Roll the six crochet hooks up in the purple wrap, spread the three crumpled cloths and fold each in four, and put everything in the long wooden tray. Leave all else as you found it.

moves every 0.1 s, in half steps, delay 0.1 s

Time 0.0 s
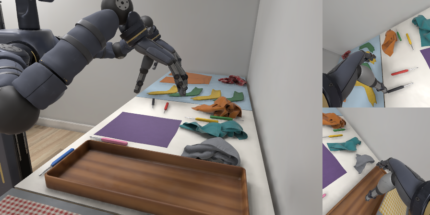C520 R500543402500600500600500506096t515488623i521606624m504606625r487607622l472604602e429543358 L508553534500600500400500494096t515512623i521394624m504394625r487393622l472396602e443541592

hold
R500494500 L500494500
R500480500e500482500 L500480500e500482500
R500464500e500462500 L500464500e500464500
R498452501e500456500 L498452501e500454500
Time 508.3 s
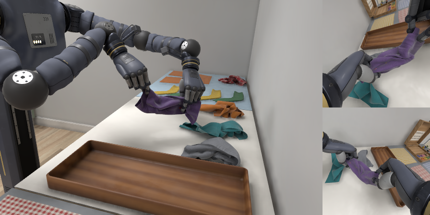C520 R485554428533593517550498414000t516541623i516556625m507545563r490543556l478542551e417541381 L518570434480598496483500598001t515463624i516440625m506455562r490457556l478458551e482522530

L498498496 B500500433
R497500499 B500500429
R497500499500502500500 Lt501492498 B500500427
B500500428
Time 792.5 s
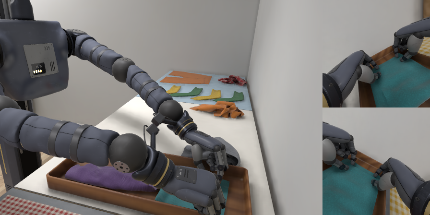C520 R530594351538592514591466477002t515534624i516559626m506543575r490540566l479539560e414552371 L536594374516587453419539544002t515465624i516441625m506457574r490460566l479461559e465545472

R512500497 L510498498e465494465
R506496499 L505494498e484496483
R503490501 L503486497e508492508
R498482501t500498500i500502500 L500482500t500502500i500498500e528486525
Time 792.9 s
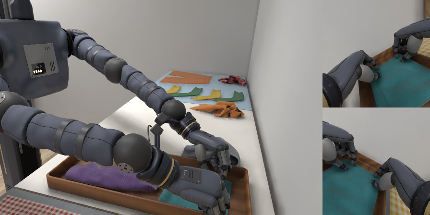C520 R531593350538592513591466477002t514534624i516559626m506543575r490540566l479539560e415551372 L538592374516587453419538544002t514466625i516441625m506457574r490460566l479461559e462544469

R495474502500500500500 L493476503500498500500e543478538
R486470504501500502500t501498500i500502500 L485474506503494503500i500498500e542476541
R477462508502500504500t501498500i500503500 L475464509503494503500t501502499i499498500e544478546
R466454508502500504500 L466452513503494503500i499498500e544480551
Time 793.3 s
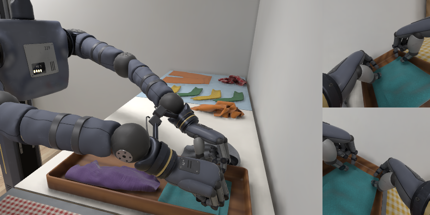C520 R528586351537592514591467476005t515532624i516561626m506544575r490540566l479539560e411549366 L535587375516588455417537542005t514468625i516439625m506457574r490460566l479461559e470539478

R458446514t500497500i499503500 L460440518503492503500t501503500i500497501e539470553
R453442516501500502500 L454438520505492502500e531464541
R464458512 L464458513i500498500e518474527
R485482505501500502500i500501500 Lt500501500e507488506
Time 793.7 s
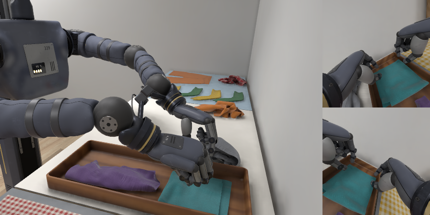C520 R519575354536592514592468476009t515530624i515563626m506544575r490540566l479539560e401545357 L527575379518589458415535538009t515470625i516436626m506457574r490460566l479461559e477533487

hold
hold
hold
hold
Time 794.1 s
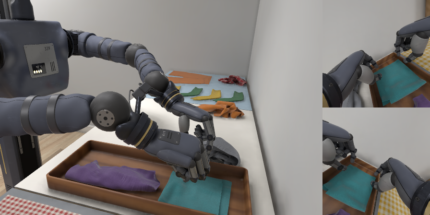C520 R519575354535593514592469476009t515529624i515564625m506544575r490540566l479539560e400545357 L526575379517589459415535539010t515471624i516436625m506457574r490460566l479461559e477533487

R500498500 L497498499
R502498499 L497500499
hold
hold
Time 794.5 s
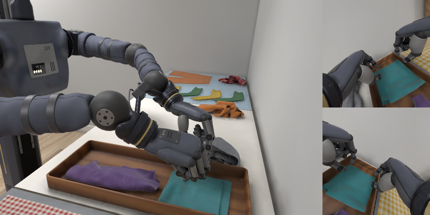C520 R519575354535593514592469476009t515529624i515564625m506544575r490540566l479539560e401545357 L526575378517589458415535539010t515471624i516436625m506457574r490460566l479461559e477533487

R489492520501500502500t500498500i499502500e490490491 L490490533503498503500t500502500i500498500
R480486539501500506500t500496500i499504500 L483484562507496506500t500504500i500496500
R476484550500500509500i500504500 L483480575508494508500t500503500
R479488551501500508500t500497500i500504500 L483486575508496508500t500504500i499496500
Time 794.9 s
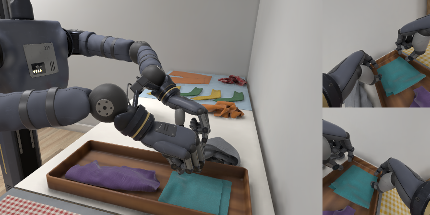C520 R515572362531594514593473476014t515526624i515567625m506544575r490540566l479539560e398543355 L523572391515592463412529537014t515474624i516433625m506457574r490460566l479461559e482530497

R482492547501500506500t500498500 L486490574508496508500
R486494548501500506500t501497500i500503500 L488494573508496508500t500503500i499496500
R488494551501500508500i500503500 L491494574508496509500e515480559
R491496554501500508500t500496500i500503500 L495496574508496509500t500503500i500497500e512482556
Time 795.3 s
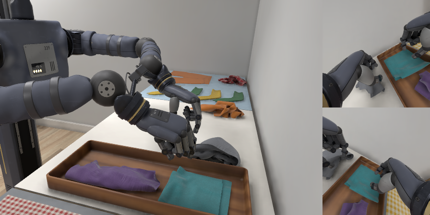C520 R512571371527595515594477475018t515524624i515570625m506544575r490540566l479539560e398543355 L520571405511594468410523536019t515477624i515429625m506457574r490460566l479461559e486527511

R493500553501500508500t500497500i500503500 L499500572510494507500e509488555
R495504554500502509500t500496500i500503500e510496507 L503504571509494505500t500504500i500497500e505490552
R496506556500502509500 L505508570510494507500e504492553
R499508557500502509500t500497500i500503500 L503510571511494506500t500503500i500497500e501494552
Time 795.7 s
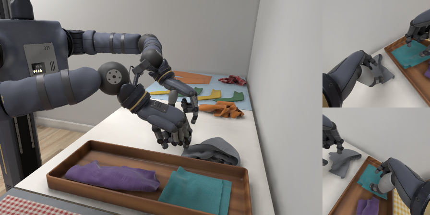C520 R511572385520597515595484474024t515519624i515574626m506544575r490540566l479539560e401542357 L521572423508597475407516533024t515480624i515426625m506457574r490460566l479461559e487525523

R501512561500502509500 L505512572511494504500e499492548
R501516563500502509500t500497500i500503500 L507518571510492507500t500503500i500497500
R505516561501502508500 L513518569510492507500i500498500
R506516559501502506500 L513520564509494505500
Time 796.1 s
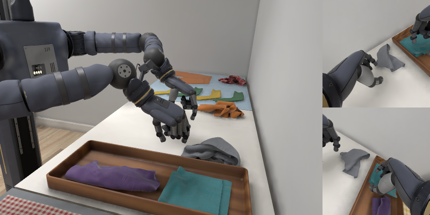C520 R511576399514598515596490472029t515517624i515577626m506544575r490540566l479539560e408543362 L523575439505598482405510529029t515483624i515423625m506457574r490460566l479461559e487524534

R503512536500502504500 L507514541
R501504513 L502504514
hold
hold
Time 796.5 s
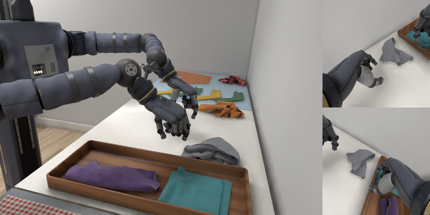C520 R511577402513598514595491472029t515516624i515577626m506544575r490540566l479539560e410544364 L523577442505599484405509528029t515483624i515423625m506457574r490460566l479461559e487525538

hold
hold
R502500499 L503502501
hold
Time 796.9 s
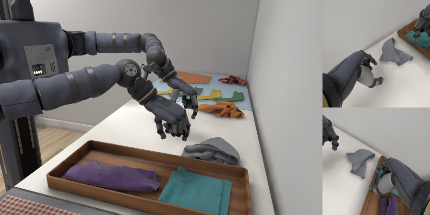C520 R512577402513598514595491472029t515516624i515577626m506544575r490540566l479539560e410544364 L523577443505599484405509528029t515484624i515423625m506457574r490460566l479461559e487525538

R500502500
hold
hold
R513506519494492507500t500502500i500499500 L503496521501502502500
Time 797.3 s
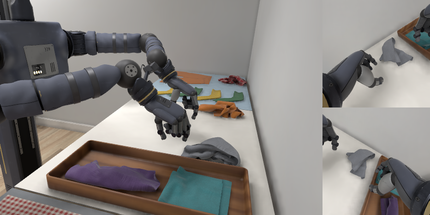C520 R512577402513598514596492472029t515516624i515577626m506544575r490540566l479539560e410544364 L523577443504599484405509529029t515484624i515423625m506457574r490460566l479461559e487525538

R526514534489484514500t500506499i500494499m500500499r500500499l500500499 L503494542499504503500
R529518542488482516500t500504500i500496500r499500500l501500500 L505494552499506503500
R525522537488482516500t500504500i500496500 L504496553499506503500
R518526527488482516500t501508499i501492499m500500498r500500498l500500498 L502494549499506503500
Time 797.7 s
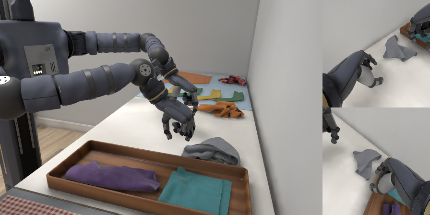C520 R517581409500600507599501485022t515521624i515573625m506543574r490540566l479539559e420542374 L524576453502599483405507532029t515484624i515423625m506457574r490460566l479461559e484525548

R512528517489484514500t500501500i500498500m500500501r500500501l499500500 L501494548499506503500
R507536512492490508500t500506499i500493499m500500499r500500499l500500499 L504494549498506505500
R504544509t499497501i499503501m500500501r500500501l500500501 L503494547498506505500e482490543
R502544504r500500501l501500501e501516506 L501496528e485492526
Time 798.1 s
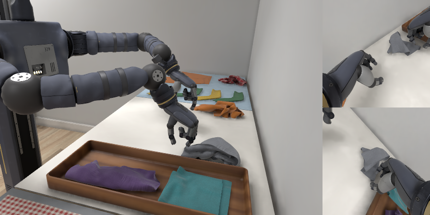C520 R519591412493600501599507492016t515525624i515569625m507543573r490540565l478539559e424543380 L525575464498598482407505536029t515484624i515423625m506457574r490460566l479461559e480524559

R499536503500500500500
R500526500 L500500500
R500520500
R500508500
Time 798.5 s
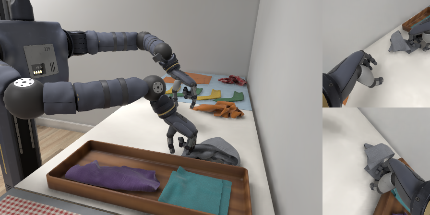C520 R519596412493600501599507492020t515522624i515571626m507543574r490540566l479539560e424545381 L525575464498598482407505536029t515484624i515423625m506457574r490460566l479461559e480524560

R498504501
hold
R500504500
hold
hold
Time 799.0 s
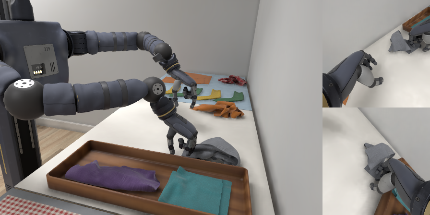C520 R519596412493600501599507492020t515522624i515571626m507543574r490540566l479539560e424546381 L525574464498598482407505536029t515484624i515423625m506457574r490460566l479461559e480524560

R493504505500492500500
R491504508500482500500
R490504511501480502500
R488502512501480502500i500501499
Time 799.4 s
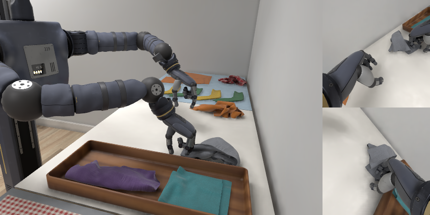C520 R517596414494600500600506502020t515522624i515571626m507543574r490540566l479539560e423546379 L525574464498598482407505536029t515484624i515423625m506457574r490460566l479461559e480524560

R488504512501478502500 L500500500
R489504509500478500500
R490502511500478500500
R490502511501478502500
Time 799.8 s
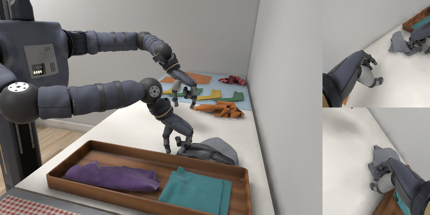C520 R515596417494600499598506520020t515522624i515572624m507543574r490540566l479539560e422547378 L525574464498598482407505536029t515484624i515423625m506457574r490460566l479461559e480524560

R490502511501480502500i501500501
R490502511500480500500
R490502511500480500500
R490502511500480500500
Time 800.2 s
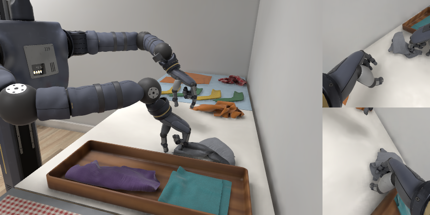C520 R513596419494600498594506535021t515522624i515572625m507543574r490540566l479539560e421548377 L525574464498598482407505536029t515484624i515423625m506457574r490460566l479461559e480524560

R491502510499478503500
R491502510499478503500i500499501
R490502511500480500500
R490502511500482500500
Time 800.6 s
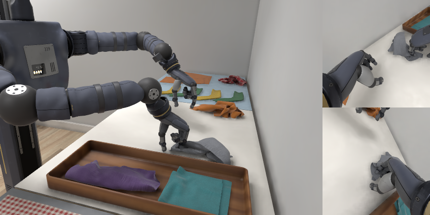C520 R511596421494600496588507547020t515522624i515571626m507543574r490540566l479539560e421548377 L525574464498598482407505536029t515484624i515423625m506457574r490460566l479461559e480524560

R494504507501488502500
Ri499500499
hold
hold
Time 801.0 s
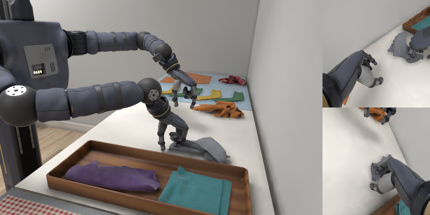C520 R510596422494600497585507552020t515522624i515570625m507543574r490540566l479539560e421549378 L525574464498598482407505536029t515484624i515423625m506457574r490460566l479461559e480524560

R500502496500488500500i500501500
R502502495500474500500
R504502494501470497500i500501500
R504502494503470497500
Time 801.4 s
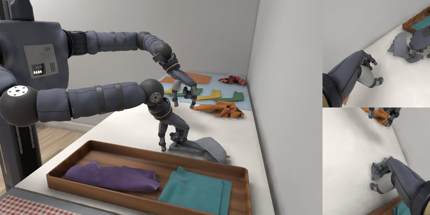C520 R511596421496600496574505567020t515522624i515571625m507543574r490540566l479539560e422549379 L525574464498598482407505536029t515484624i515423625m506457574r490460566l479461559e480524560

R502502495503470497500i500501500
R502502495505470496500
R504504494507470495500
R505504496507472495500t500502500i500499500
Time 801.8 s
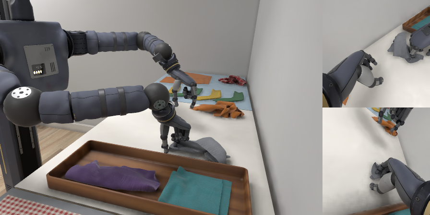C520 R512596420500600500558500582020t515522624i515571625m507543574r490540566l479539560e423550382 L525574464498598482407505536029t515484624i515423625m506457574r490460566l479461559e480524560

R504502498504484498500t501505499i501496500r500500499
R503502501t501511498i501492499m500500497r500500497l500500498
R502502504500500500500t501516496i502486497l501500497
R502502504t500511497i501489497m500500497r500500497
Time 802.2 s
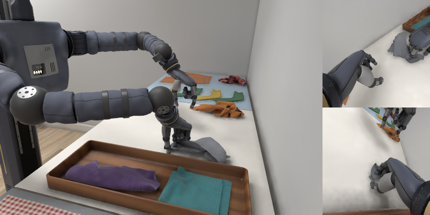C520 R512597421501600501554498584003t516534622i516561623m507543571r490540564l479539557e424550384 L525574464498598482407505536029t515484624i515423625m506457574r490460566l479461559e480524560

R502500504t500510497i501490497m500500497r500500497l501501497
R503498503t499492503i498506503m500500503r500500503l500500502
R503498503t500495502i499503502m500500503r500500502
R502500504t500503500i500496499m499500500r500501500l500500501e502492499
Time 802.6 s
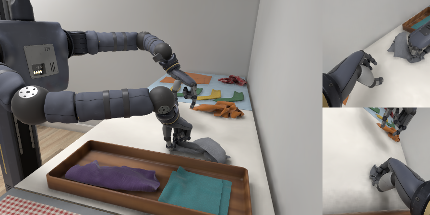C520 R513596421501600501554498584004t515533623i516561624m507543572r490540565l479539558e425550385 L525574464498598482407505536029t515484624i515423625m506457574r490460566l479461559e480524560

R502502504t501514496i502486495m500500497r500500497l501500497
R503500503i502488496r500500497l501500497
R502500505t501509497m500500497r500500497l501500498
R503498507m500500497r500500497l500500498
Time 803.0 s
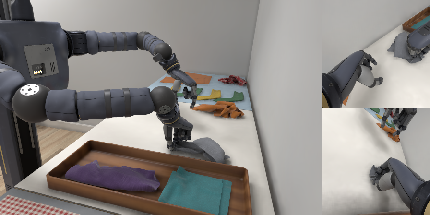C520 R513597422501600501554498584000t515539622i517554623m507543569r490540561l479539555e425549385 L525574464498598482407505536029t515484624i515423625m506457574r490460566l479461559e480524560

R503500507t501509497i501492497m500500497l500500498
R502500505m500500497r500501497l500500498
Ri501491497m500500497l500501498
Rt502510497r500501498
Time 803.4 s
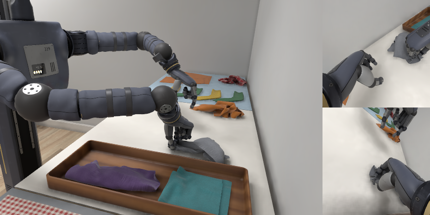C520 R514597423501600501554498584000t515539622i517554623m507544564r490541557l479540552e426549386 L525574464498598482407505536029t515484624i515423625m506457574r490460566l479461559e480524560

Rm500501498r500501498
Ri502490497l500501499
Rt502511496r499501499
Rm500501499r499501499l500501499
Rt501512496i501489496l500501499
Rr500501499
R500498500
R500492500t502513496
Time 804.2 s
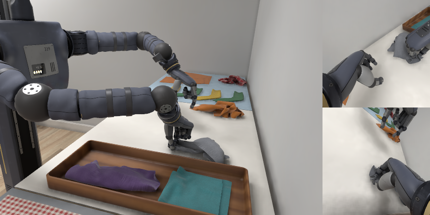C520 R514596423501600501554499584000t515539623i517554624m507545563r490543556l478542551e426549386 L525574464498598482407505536029t515484624i515423625m506457574r490460566l479461559e480524560

R499484498500502500500
R497480499500504500500i502488495
R496480500t502513495
R496480500500502500500
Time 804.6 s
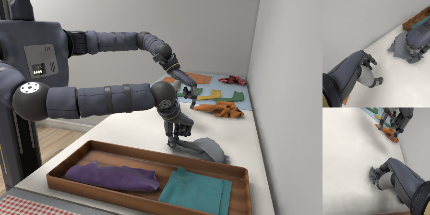C520 R513592423501600501556499583000t515539623i516554624m507545563r490543556l478542551e425548384 L525574464498598482407505536029t515484624i515423625m506457574r490460566l479461559e480524560

R493478499500506500500
R493476499502510499500
R490472498502512499500
R486470497502512499500
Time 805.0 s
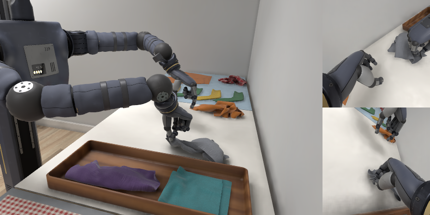C520 R512587423501600502562498579000t515539623i516554624m507545563r490543556l478542551e423547380 L525574464498598482407505536029t515484624i515423625m506457574r490460566l479461559e480524560

R484468498501512497500
R481466497502512499500
R481464497502512499500
R482464499502512499500
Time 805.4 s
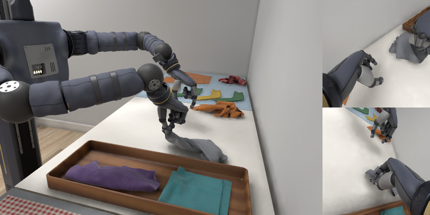C520 R508579422503600503569496573000t515539623i516554624m507545563r490543556l478542551e419545374 L525574464498598482407505536029t515484624i515423625m506457574r490460566l479461559e480524560

R482464499502514499500e484480474
R484462498502512499500t502513495
R485462500502512499500
R487462499503512497500
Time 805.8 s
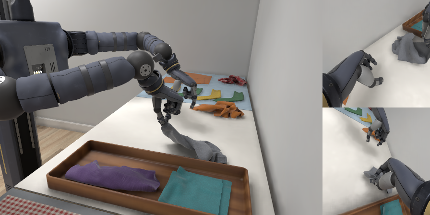C520 R504571422504600504575494565000t515539623i516554624m507545563r490543556l478542551e416541369 L525574464498598482407505536029t515484624i515423625m506457574r490460566l479461559e480524560

R489462500503512497500
R489462500503512497500
R489462500503510497500
R491460500505510496500
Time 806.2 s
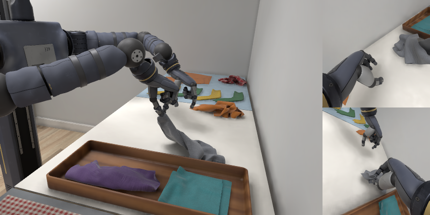C520 R502564422507600506580491559000t514539623i516554624m507545563r490543556l478542551e414538366 L525574464498598482407505536029t515484624i515423625m506457574r490460566l479461559e480524560

R491458500504512494500
R492458501502512495500
R492464501503510497500
hold
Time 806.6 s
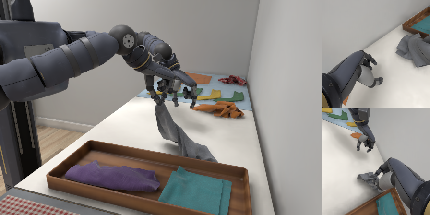C520 R501554422512599507585486551000t514539623i516554624m507545563r490543556l478542551e412535364 L525574464498598482407505536029t515484624i515423625m506457574r490460566l479461559e480524560

R500496500
hold
hold
hold
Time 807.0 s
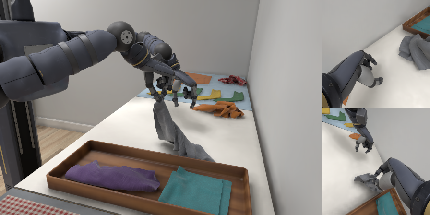C520 R501555422512599507585486552000t514539623i516554624m507545563r490543556l478542551e412535364 L525574464498598482407505536029t515484624i515423625m506457574r490460566l479461559e480524560

hold
hold
hold
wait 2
R498494501 L500494500
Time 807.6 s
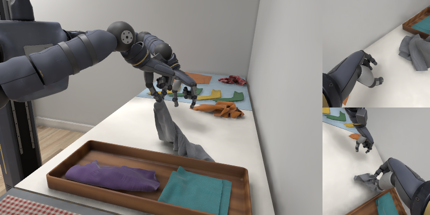C520 R501555422512599507584486552000t514539623i516554624m507545563r490543556l478542551e412535364 L525574464498598482407505536029t515484624i515423625m506457574r490460566l479461559e480524560

R500484500e499478498 L500484500e500484500
R500468500e499462498 L500468500e500468500
R499454498e500456500 L498454501e500458500
R497448499e500454500 L498448501e500456500
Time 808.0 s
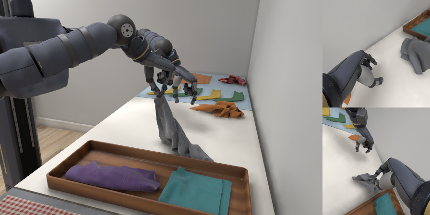C520 R501546422512599508584486552000t514539623i516554624m507545563r490543556l478542551e412528364 L525566464498598482407505536029t515484624i515423625m506457574r490460566l479461559e480518560

R498450501e500454500 L500452500e500454500
R500456500e500456500 L500456500e500456500
R500458500e500458500 L500458500e500458500
R500458500e500458500 L500458500e500458500
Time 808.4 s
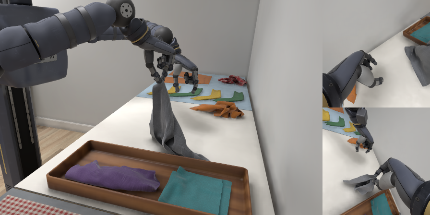C520 R501538422512599507584486552000t514539623i516554624m507545563r490543556l478542551e412518364 L525557464498598482407505536029t515484624i515423625m506457574r490460566l479461559e480509560

R500458500e500458500 L500458500e500458500
R500462500e500460500 L500462500e500460500
R500474500e497468499 L499474498e500464500
R500488500
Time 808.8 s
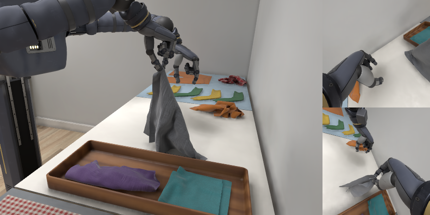C520 R501529422512599507584486552000t514539623i516554624m507545563r490543556l478542551e412510364 L525549464498598482407505536029t515484624i515423625m506457574r490460566l479461559e480500560

L500498500
R500502500
hold
hold
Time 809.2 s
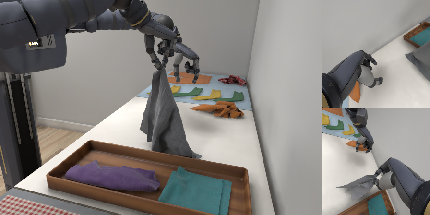C520 R501530422512599507584486552000t514539623i516554624m507545563r490543556l478542551e412510364 L525550464498598482407505536029t515484624i515423625m506457574r490460566l479461559e480499560

hold
hold
hold
hold
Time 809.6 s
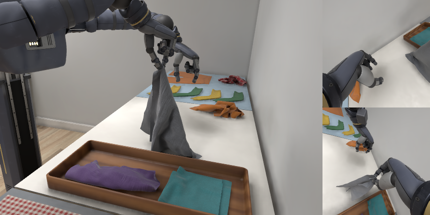C520 R501530422512599507584486552000t514539623i516554624m507545563r490543556l478542551e412510364 L525549464498598482407505536029t515484624i515423625m506457574r490460566l479461559e480499560

hold
hold
hold
hold
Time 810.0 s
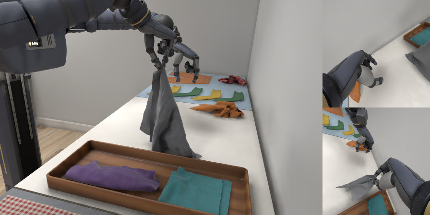C520 R501530422512599507584486552000t514539623i516554624m507545563r490543556l478542551e412510364 L525549464498598482407505536029t515484624i515423625m506457574r490460566l479461559e480499560

hold
B500500505
B500500520
L499500503 B500500538
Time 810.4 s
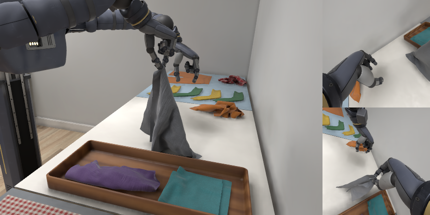C520 R503530427512599508582486555000t514539623i516554624m507545563r490543556l478542551e415510365 L525549470499598482406505533029t515484624i515423625m506457574r490460566l479461559e478499563

R501498506 L501500506 B500500549
R501498508 B500500547
B500500534
B500500515
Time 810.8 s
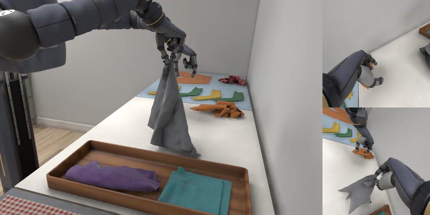C520 R509529446510599509575486565000t515539623i516554624m507545563r490543556l478542551e430509373 L526550491501598482402505521029t515484624i515423625m506457574r490460566l479461559e466499577

R498500490 L498498490
hold
hold
hold
